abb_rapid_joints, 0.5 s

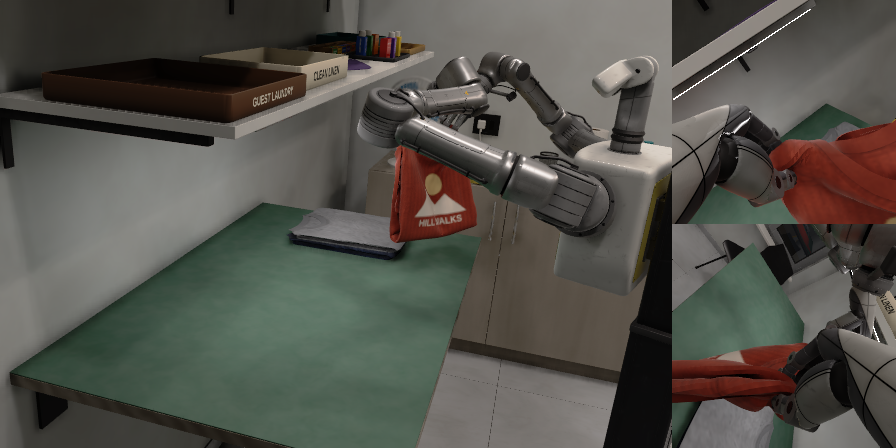R joints 62 66 -19 120 106 -80 -37, 578 -193 361, 44 9 -89, -15 99 2, 0, tips 18 49 132, 26 65 136, 6 65 135, -12 60 132. L joints 100 42 -67 120 63 -101 107, 610 -15 364, 17 -9 -98, -97 -18 -16, 1, tips 18 -49 132, 25 -66 136, 7 -65 136, -11 -59 132. Torso joints 661. Base. Camera -305 1478 720, 57 -75 -33, -78 -62 6
T_ROB_R: MoveAbsJ [62.5,65.6,-19.4,120.3,106.1,-79.7,-37.4], vmax, fine, tool0;
T_ROB_R: g_MoveTo 0.1;
T_ROB_R: Set_thumb [18.5,48.7,131.5];
T_ROB_R: Set_index [26.4,65.1,135.7];
T_ROB_R: Set_middle [6.0,64.8,135.5];
T_ROB_R: Set_ring [-11.5,60.5,131.7];
T_ROB_L: MoveAbsJ [99.6,41.7,-66.8,119.8,62.8,-100.8,107.5], vmax, fine, tool0;
T_ROB_L: g_MoveTo 0.7;
T_ROB_L: Set_thumb [18.4,-48.6,132.0];
T_ROB_L: Set_index [25.0,-65.6,135.7];
T_ROB_L: Set_middle [7.0,-65.3,136.0];
T_ROB_L: Set_ring [-11.3,-58.6,131.6];
Set_torso [660.9];
Set_base [0.0,0.0,0.0];

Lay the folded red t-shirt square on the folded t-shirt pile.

T_ROB_R: MoveAbsJ [62.5,65.8,-19.2,118.9,107.4,-80.7,-39.4], vmax, fine, tool0;
T_ROB_R: g_MoveTo 0.0;
T_ROB_R: Set_thumb [20.4,71.4,120.4];
T_ROB_R: Set_index [22.5,45.7,127.6];
T_ROB_R: Set_middle [5.8,54.7,131.0];
T_ROB_R: Set_ring [-11.5,58.7,131.0];
T_ROB_L: MoveAbsJ [101.8,41.2,-68.9,118.5,64.1,-99.4,108.4], vmax, fine, tool0;
T_ROB_L: g_MoveTo 0.0;
T_ROB_L: Set_thumb [20.5,-71.9,120.5];
T_ROB_L: Set_index [22.1,-44.6,127.7];
T_ROB_L: Set_middle [6.0,-53.3,131.0];
T_ROB_L: Set_ring [-11.3,-57.6,131.6];
Set_base [0.0,0.1,0.0];
